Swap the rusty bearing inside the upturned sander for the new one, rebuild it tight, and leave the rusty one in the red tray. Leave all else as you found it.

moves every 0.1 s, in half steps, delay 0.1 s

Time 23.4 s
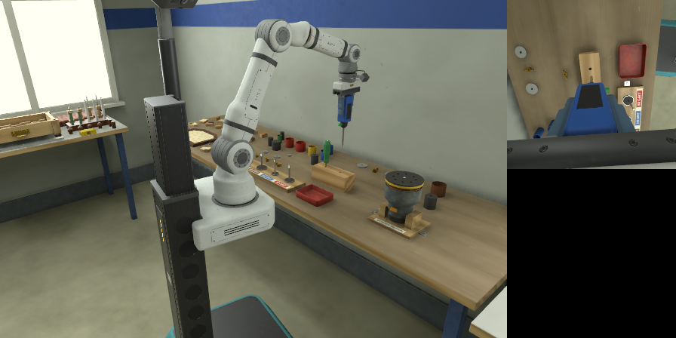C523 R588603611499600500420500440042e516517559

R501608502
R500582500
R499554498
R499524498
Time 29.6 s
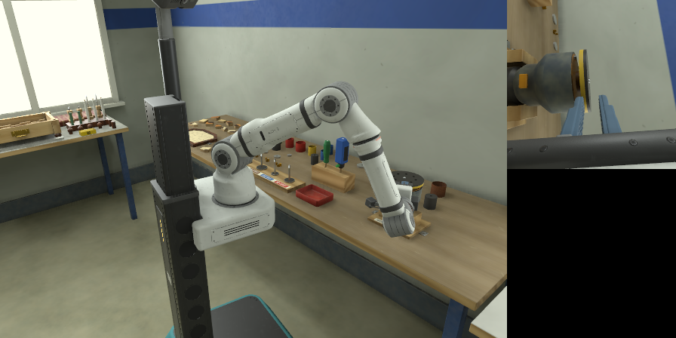C523 R617636516542500591500400500020e552556487

hold
hold
R502502512499500503500
R507504525499500504500
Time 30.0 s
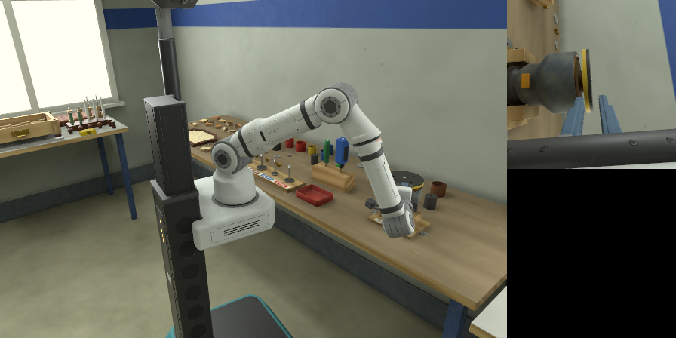C523 R617636516542500591500400500020e552555488

R513502536
R515500537
R515500535
R513500529
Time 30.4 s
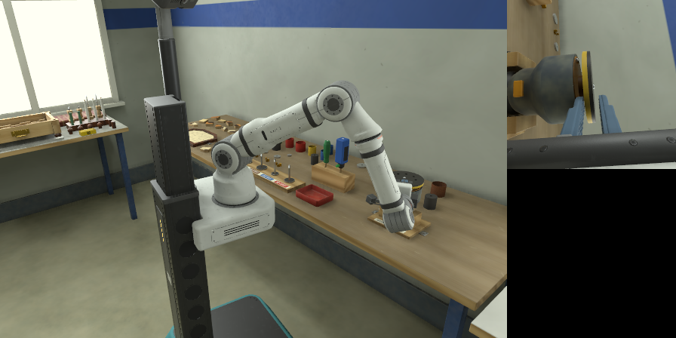C523 R620637524542501591502400500020e555555492

R506500517
hold
R500498500
R502498499500500500480
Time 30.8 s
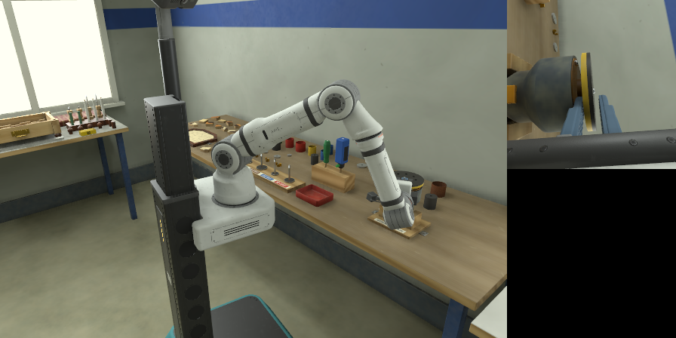C523 R621637526542501591502400500020e555555494

hold
hold
hold
hold
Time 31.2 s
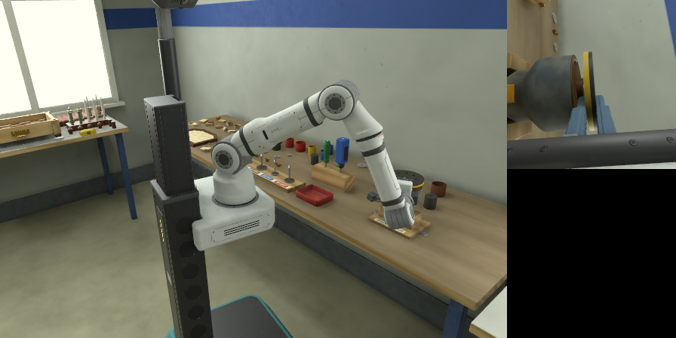C523 R621637526542501591502400500011e555555494

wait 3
R498496501
hold
R500496500
R500496500
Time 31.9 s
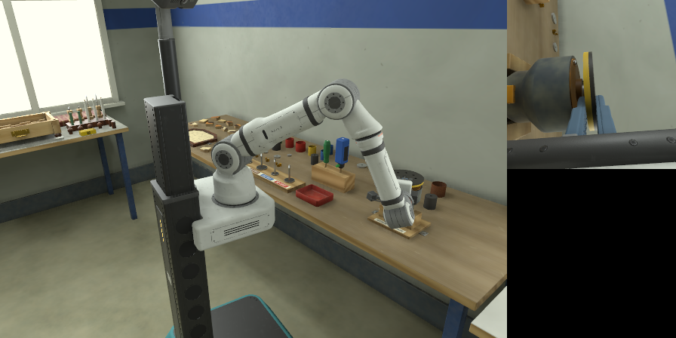C523 R621636526542501591502400500011e555554494

R500492500
R500490500
R500488500
R500486500
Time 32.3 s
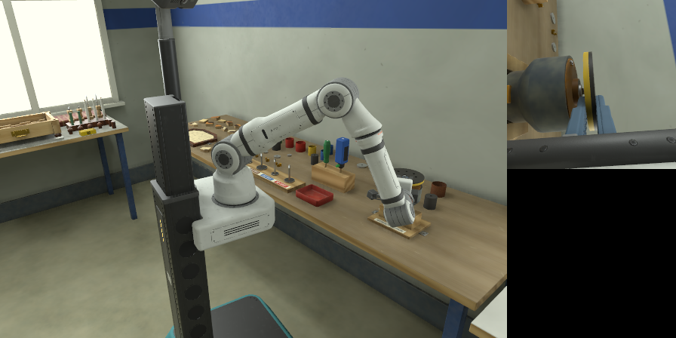C523 R621634526542501591502400500011e554553494

R499482498
R499480498
R500480500
R498482501
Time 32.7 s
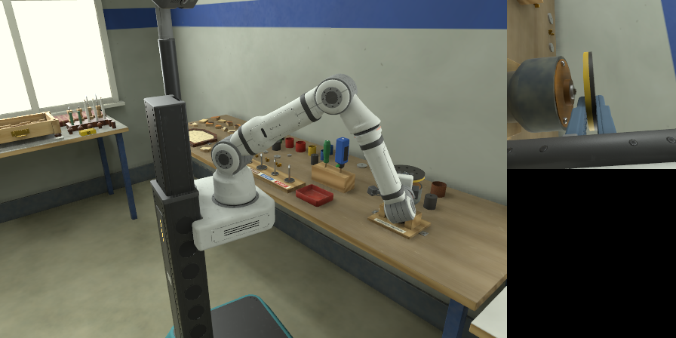C523 R621630526542501591502400500011e553550495

R498488501
R500496500
hold
hold
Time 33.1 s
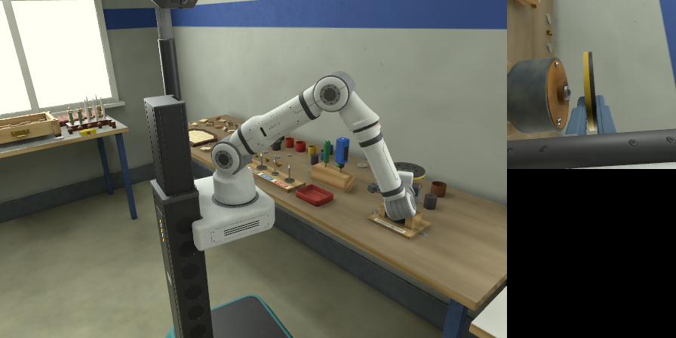C523 R621629526542501591502400500011e552549495

hold
R484498491500504500500
R467498480500510500500
R445498464500516500500
R426502452500520500500
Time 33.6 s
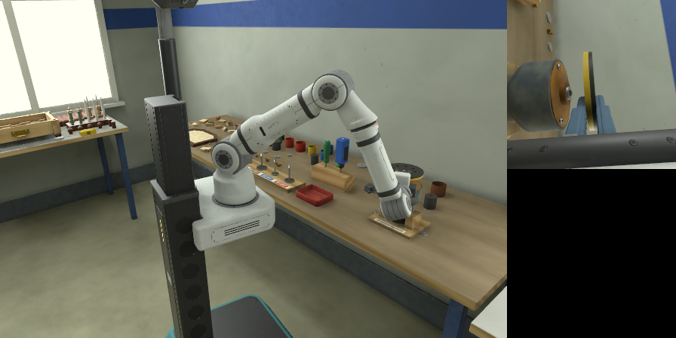C523 R617629523547501588502400500011e548546492

R415508446501522497500
R415516446501524497500
R423540451500524500500
R433564456500524500500
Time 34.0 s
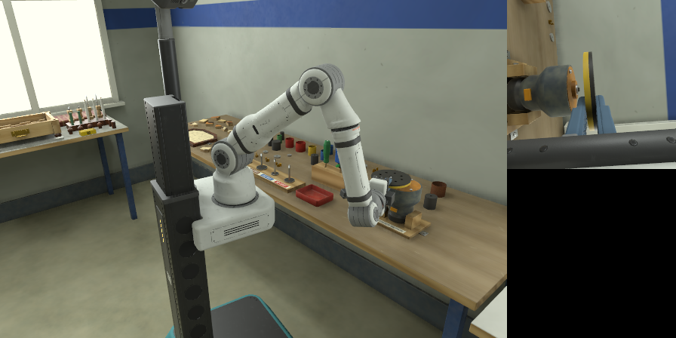C523 R599632512561501579501400500011e539543483

R448584461500522500500
R459596468500520500500
R463600473500520500500
R465600474499518498500
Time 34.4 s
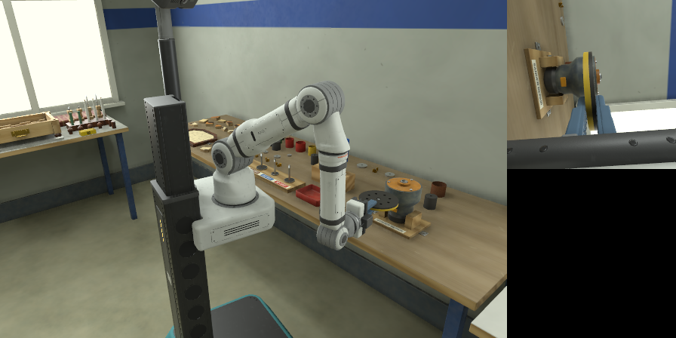C523 R588650505573501568501400500011e540559468

R471600478499514498500
R480600486500510500500
R489586493501506502500
R497566499
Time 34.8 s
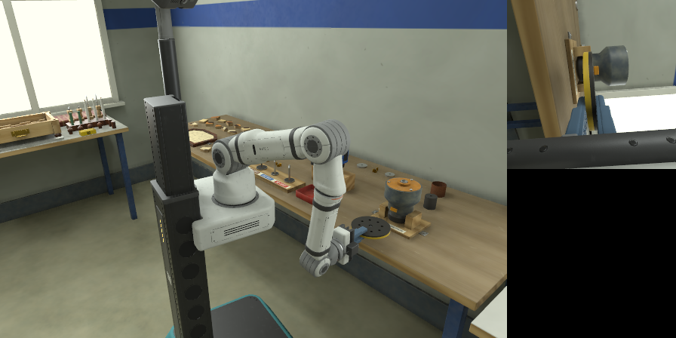C523 R582672501579500561500400500011e541580459

R500542500
R500524500
R500510500
R500508500
